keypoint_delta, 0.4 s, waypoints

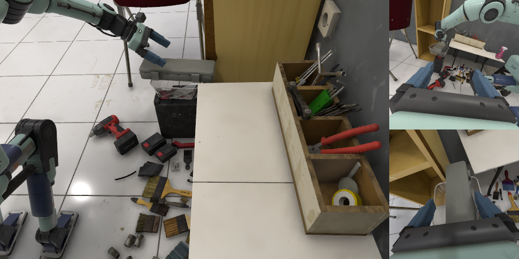R -140 518 840, 77 64 1, -9 12 -99, 94. L -708 386 727, 98 20 -3, -1 -9 -100, 94. Camera 933, -4 74 67, 100 6 0

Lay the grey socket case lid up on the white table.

R540553499491520491482513491 L500500500
